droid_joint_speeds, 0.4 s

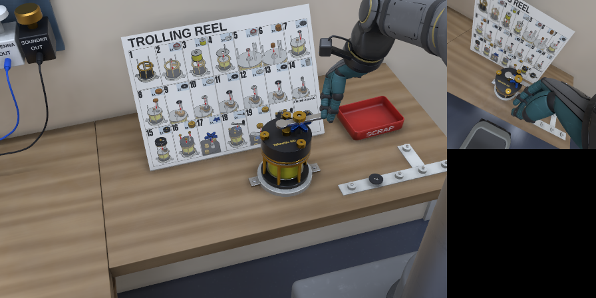R joints 44 -5 39 117 17 54 2, 403 42 1060, -37 31 -88, 90 -12 -42, 4, tips 13 31 105, 20 47 106, 5 48 105. Torso joints 577. Base. Camera -220 350 1658, 70 -13 -70, -23 -97 -6

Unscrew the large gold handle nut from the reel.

[-0.45, 0.60, 0.09, -0.56, -0.86, 0.68, 1.73, 0.95, 0.000, 0.000, 0.000, 0.000, 0.000, 0.000, 0.000, 0.000, 0.000, 0.000, 0.000, 0.000, 0.000]
